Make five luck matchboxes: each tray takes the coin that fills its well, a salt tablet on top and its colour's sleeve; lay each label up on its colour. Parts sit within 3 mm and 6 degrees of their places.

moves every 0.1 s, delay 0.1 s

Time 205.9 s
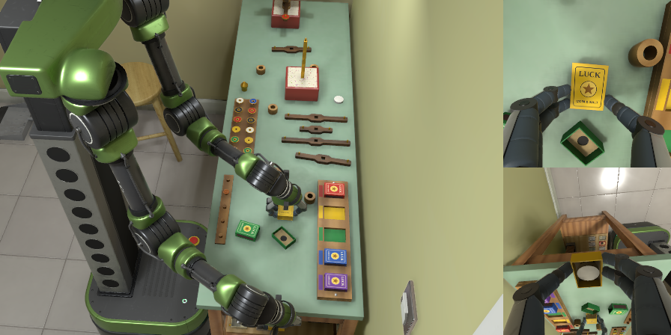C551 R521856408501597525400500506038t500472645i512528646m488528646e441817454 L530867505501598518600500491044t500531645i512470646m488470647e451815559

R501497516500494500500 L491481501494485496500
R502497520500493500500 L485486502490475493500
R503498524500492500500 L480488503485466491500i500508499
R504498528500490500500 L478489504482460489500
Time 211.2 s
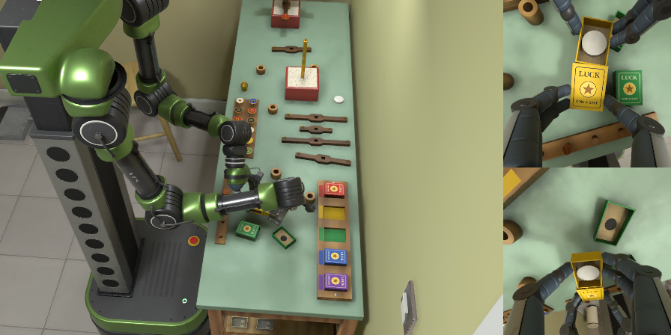C551 R525858499478597512452500412038t500472645i512528646m488528646e444818474 L503860510530594487458501409043t500530645i512470646m488470647e426821585

R492499504 L504493501505505510500
R492499505 L503494501505504508500
R492499505 L502495500504503507500
R491499505 L502496500503502505500
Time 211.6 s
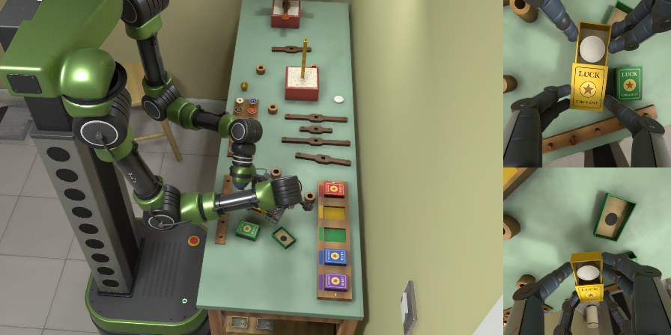C551 R523858500478597512452500412038t500472645i512528646m488528646e442819474 L504858511520597491453501412043t500530645i512470646m488470647e432821580

R491500504
R500499500 L499500500500500499500
hold
hold
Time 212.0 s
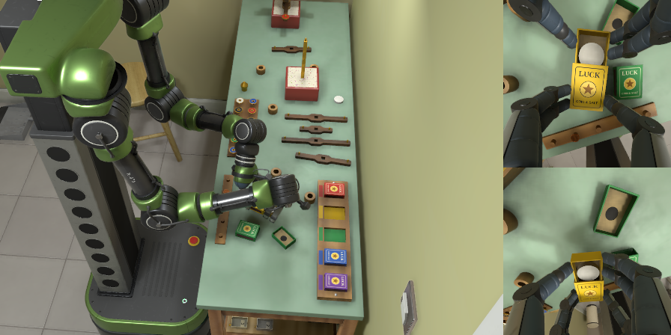C551 R522858501478597512452500412038t500472645i512528646m488528646e441819474 L504858510519598491452501412043t500530645i512470646m488470647e433821579

hold
L498500501
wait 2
R498500501499500499500 L499499501501500502500
R496500502 L499498501502501503500
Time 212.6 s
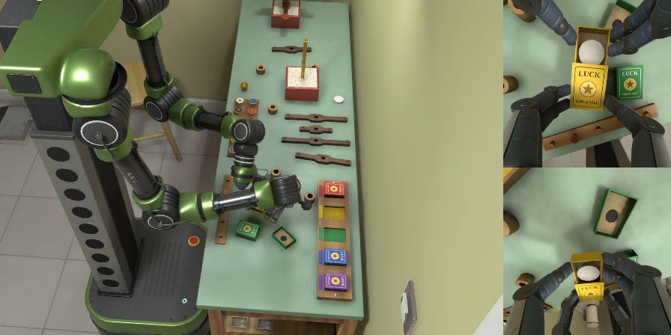C551 R523858500478597512452500412038t500472645i512528646m488528646e442819474 L504858511520598491453502412043t500530645i512470646m488470647e433821580

R494500503
R492499503 L500498500
R492499503
R494499503
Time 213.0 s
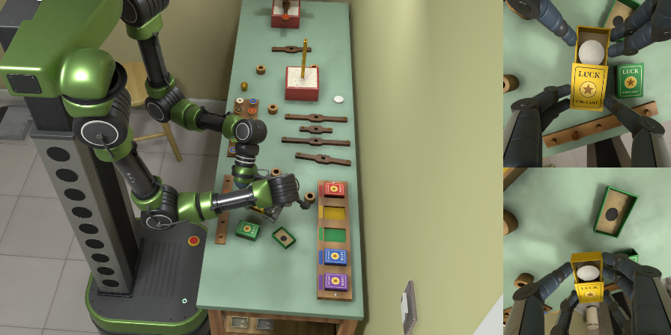C551 R522858501479597511452500412038t500472645i512528646m488528646e440819474 L504858511517598493452502412043t500530645i512470646m488470647e434821579

hold
hold
hold
R500500500t500507499i500493499m500494499
R501500499t500503500i500497500m500498500
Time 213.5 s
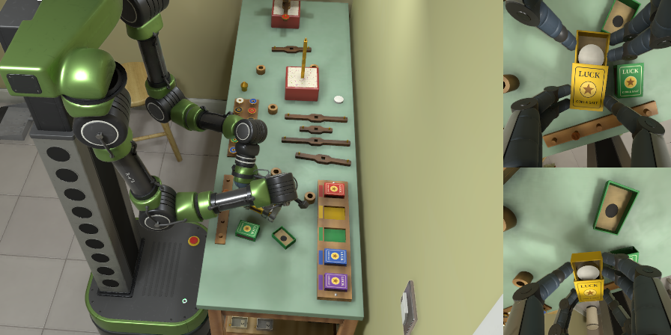C551 R521858501479597511452500412038t500472645i512528646m488528646e439819474 L504858511517598493452502412043t500530645i512470646m488470647e434821579

R502500499t500499500i500501500m500501500
R504500498501500501500t500498500i500502500m500502500
R512502493504500507500t500497500i500503500m500503500
R520504487507500512500t500496500i500504500m500504500
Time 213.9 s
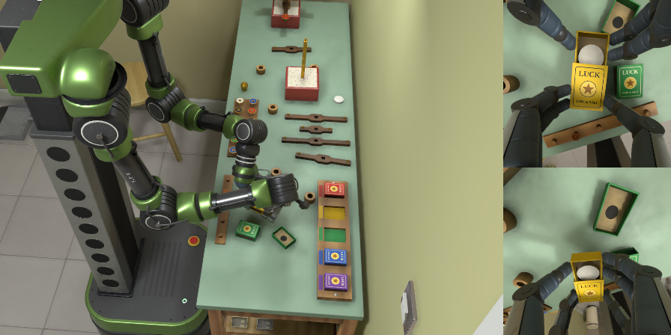C551 R522859501478597512452500412043t500470646i512530647m488530646e442819474 L504858511517598493452502412043t500530645i512470647m488470647e434821579

R515503477506500512500t500495500i500504500m500504500
R505502472
R493500477
R486499488
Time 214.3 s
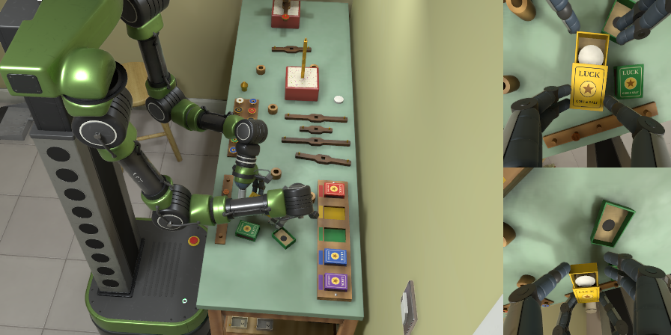C551 R526860495467593517452500412051t500465646i512533647m488533646e449817472 L505858511517598493452502412043t500530645i512470647m488470647e434821579

R482498499i500501500
R481498506
R478498511
R475498513
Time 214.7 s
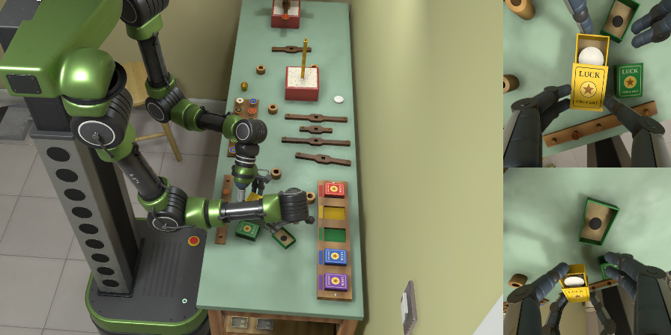C551 R521859493467593518452500412053t500464646i512534647m488533646e444818472 L504858511517598493452502412043t500531645i512470647m488470646e434821579

R476498513
R479498511t500502499
R485499507
hold
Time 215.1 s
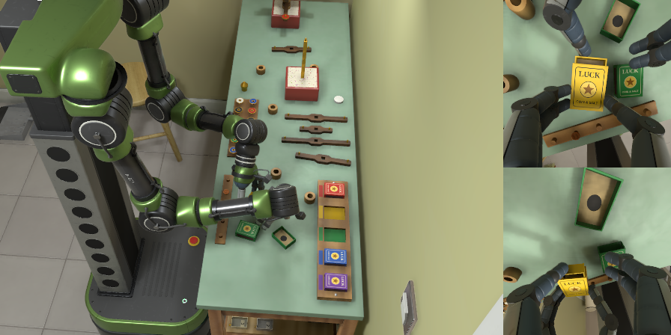C551 R515859497467593517452499413053t500463646i512534647m488533646e439819473 L504858511517598493452502412043t500531645i512470647m488470646e434821579

Rt500502500
Rt500502500
hold
L500499500
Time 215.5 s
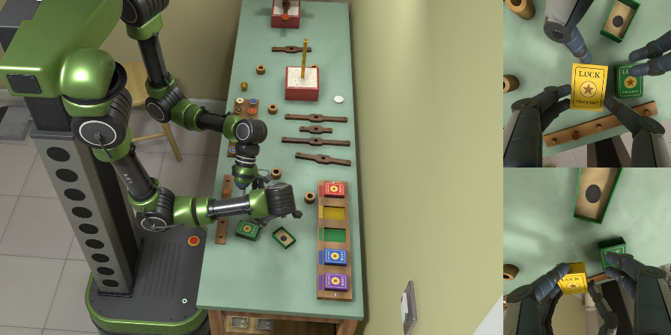C551 R514859497467593518452499412052t500465645i512534647m488533646e438819473 L504858511517598493452502412043t500531645i512470647m488470646e434821579

R500500501t500505500i500496500m500496500 L501499501
R508498496t500511500i500489500m500489500 L506498504499499499500
R516495490t500503500i500497500m500498500 L513496508
R521489481499501500500t500507499i500494499m500495499 L523495512499498498500
R521482472498503499500t500510497i500492498m500492498 L533495515499497498500
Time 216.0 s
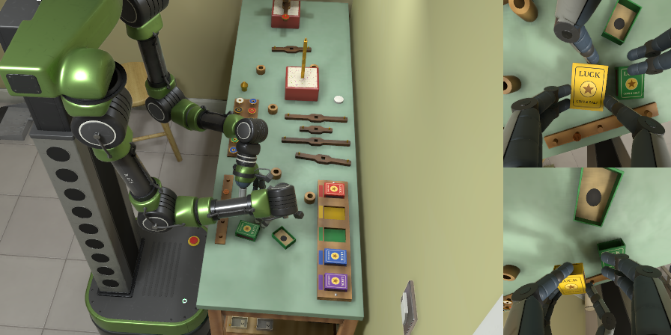C551 R516858496467593518452499412039t500471645i512528647m488528646e442819472 L506857512517598492452502412043t500531645i512470647m488470646e435821578

R519472456496507499500t500503500i500497500m500497500 L545495514499494497500
R514463443494510498500t500502501i500497501m500497501 L555496511499492497500
R495459438492512497500t500500501i500500501 L561497504500490497500
R471461444491512496500t500500501 L565498497500488498500t500491499i500508498m500508499
